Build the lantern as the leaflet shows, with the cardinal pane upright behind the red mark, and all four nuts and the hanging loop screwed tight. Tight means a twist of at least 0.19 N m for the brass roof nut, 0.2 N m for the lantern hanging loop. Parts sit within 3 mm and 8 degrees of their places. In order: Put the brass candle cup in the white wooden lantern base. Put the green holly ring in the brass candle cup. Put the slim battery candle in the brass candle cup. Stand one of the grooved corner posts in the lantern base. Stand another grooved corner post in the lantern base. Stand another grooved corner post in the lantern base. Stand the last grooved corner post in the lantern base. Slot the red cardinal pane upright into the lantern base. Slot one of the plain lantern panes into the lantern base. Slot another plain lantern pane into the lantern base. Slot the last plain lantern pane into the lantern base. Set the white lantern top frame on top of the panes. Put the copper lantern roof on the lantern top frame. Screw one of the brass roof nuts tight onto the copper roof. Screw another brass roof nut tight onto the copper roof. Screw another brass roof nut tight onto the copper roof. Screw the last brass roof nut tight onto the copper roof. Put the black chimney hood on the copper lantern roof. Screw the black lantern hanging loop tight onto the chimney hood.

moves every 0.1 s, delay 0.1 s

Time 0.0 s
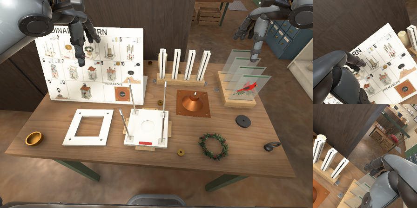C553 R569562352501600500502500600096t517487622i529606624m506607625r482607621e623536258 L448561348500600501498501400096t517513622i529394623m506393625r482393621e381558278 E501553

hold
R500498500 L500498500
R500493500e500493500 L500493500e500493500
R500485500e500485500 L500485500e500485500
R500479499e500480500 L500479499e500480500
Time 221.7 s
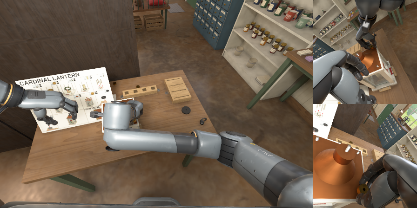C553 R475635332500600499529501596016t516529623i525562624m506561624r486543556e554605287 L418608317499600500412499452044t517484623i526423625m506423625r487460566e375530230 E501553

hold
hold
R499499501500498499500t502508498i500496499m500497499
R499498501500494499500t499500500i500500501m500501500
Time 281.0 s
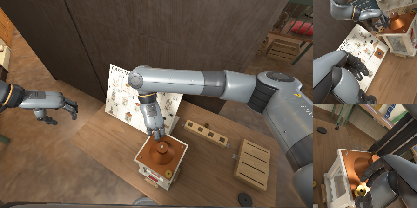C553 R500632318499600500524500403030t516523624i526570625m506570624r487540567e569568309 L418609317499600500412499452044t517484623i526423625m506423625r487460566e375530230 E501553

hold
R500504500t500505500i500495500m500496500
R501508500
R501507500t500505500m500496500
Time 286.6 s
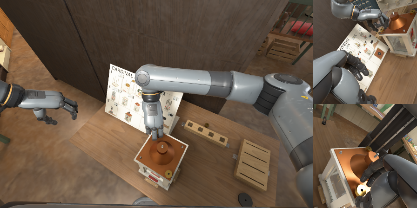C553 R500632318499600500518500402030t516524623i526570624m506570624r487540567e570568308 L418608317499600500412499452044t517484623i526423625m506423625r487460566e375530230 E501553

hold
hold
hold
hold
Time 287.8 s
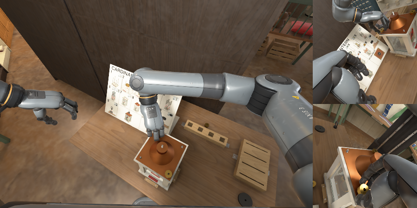C553 R500634317500600499518499402020t516526623i525563624m506563624r487540567e570570308 L418608317499600500412499452044t517484623i526423625m506423625r487460566e375530230 E501553

R501500500500533501500m500496500e526502492
R501500500500547500500t501502500i500499500m500501500
R501501500500553500500t501508499i500496500m500498499r500500499
R501500500500554500500t501513497i499493498m500495497r500500497
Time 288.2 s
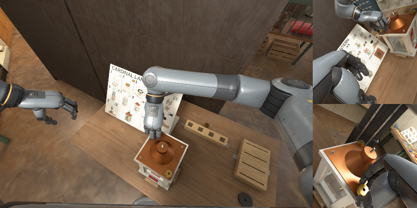C553 R500634317500600500464500407021t517526623i525564625m506562625r487540567e584571302 L418608317499600500412500452044t517484623i526423625m506423625r487460566e375530230 E501553

R501500500500554500500t501515496i499492498m500493497e543497475
R500500500500553501500r500500497
R500500500501552501500t503514497i499491498m500492497r500500497
R500501500501550500500t503513497i499491497r500500497
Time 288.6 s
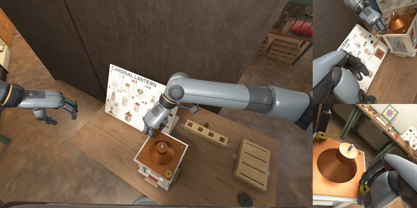C553 R500635318501600500405501470016t516529623i525563625m506561624r487540563e601570291 L418608317499600500412500452044t517484623i526423625m506423625r487460566e375530230 E501553

R500501500500549501500r500500497
R500501500500549501500r500500497
R500500500501550501500
R500501500501552500500r500501497
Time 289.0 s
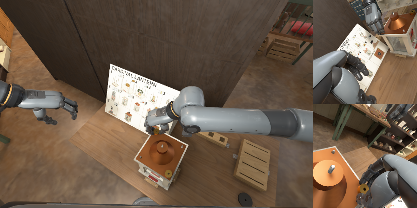C553 R500635318501600500409501542016t517529623i525562625m506561624r487540559e606579280 L418608317499600500412499452044t517484623i526423625m506423625r487460566e375530230 E501553

R500501500501553500500
R500501500501554500500
R500501500501555500500
R500501501501555499500r500501499
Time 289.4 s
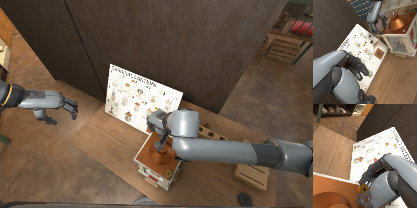C553 R500635318500600500457500590016t517529623i525562624m506561624r487541557e595601272 L418608317499600500412499452044t517484623i526423625m506423625r487460566e375530230 E501553

R500501501500549499500
R500501500500540499500e456524499
R500501500500527499500
hold
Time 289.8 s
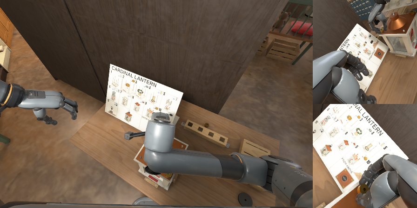C553 R500635318500600500522500598016t517529623i525562624m506560624r486542556e578612271 L418608317499600500412499452044t517484623i526423625m506423625r487460566e375530230 E501553

hold
R500500500m500494498
R499499500500498499500t501506498i500496499m500497499
R499497500500494499500t500499500i500499500m500500499
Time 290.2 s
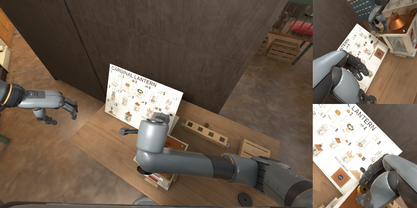C553 R500635318500600500527500596016t517529623i525562624m506560624r486542556e577612271 L418608317499600500412499452044t517484623i526423625m506423625r487460566e375530230 E501553

R499495499500481500500i500501500m500501500
R499492499501466500500t500499500i500502500m500502500e536479505
R500493499500456500500t500498500i500503500m500502500e546470505
R501496499500451501500t500497500i500504500m500502499e546464503
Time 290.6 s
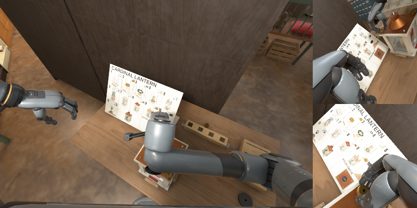C553 R500633318502600500490500600020t517527623i525564625m506563625r486542556e590604273 L418608317499600500412500452044t517484623i526423625m506423625r487460566e375530230 E501553

R501498499500450501500t500496500i501505500m500507500r500499504e544461503
R501499499500449501500t500498500r500498506
R501500500499449501500i500503500r500498508
R501499500499449501500
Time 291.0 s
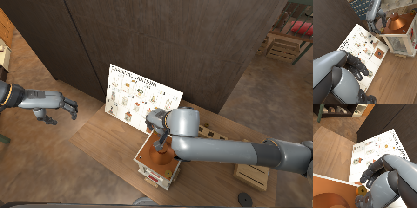C553 R500632317501600501425500566029t517524623i525569625m506569624r487541561e605586277 L418608317499600500412499452044t517484623i526423625m506423625r487460566e375530230 E501553

R501499501499450501500i500501500r500500504
R501500502499451500500
R501500501500451500500r500500502
R500499501499450501500e477489527
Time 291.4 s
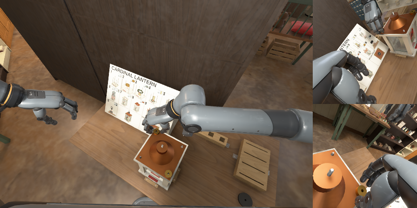C553 R500632318501600501400501497030t517524623i526570625m506570624r487540566e604569289 L418608317499600500412499452044t517484623i526423625m506423625r487460566e375530230 E501553

R499498500499449500500
R499498499499448500500
R500499500499448500500
R500500500499448499500
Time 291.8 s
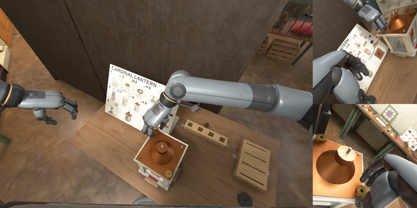C553 R500632318499600501430500429030t517524623i526570625m506570624r487540567e590570299 L418608317499600500412499452044t517484623i526423625m506423625r487460566e375530230 E501553

R500500500499448499500
R500500500499449499500e458495519
R500499500500455499500
R501499500500464499500
